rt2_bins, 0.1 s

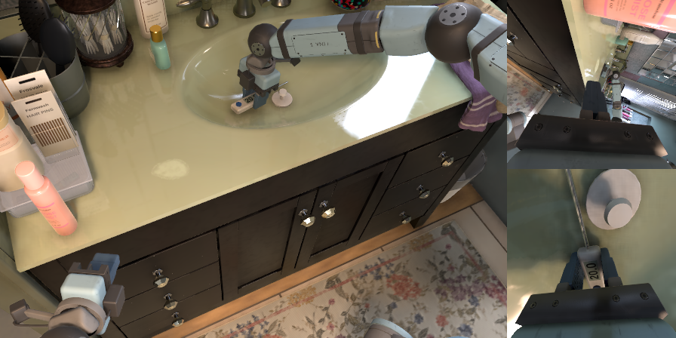R 772 -434 842, 4 13 -99, -96 28 0, 30. L 704 128 1004, 44 -79 -42, 20 -37 91, 0. Camera 374 237 1709, 27 -47 -84, -84 -54 3

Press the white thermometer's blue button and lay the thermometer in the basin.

0 128 128 128 128 128 128 195 128 128 128 128 128 128 255
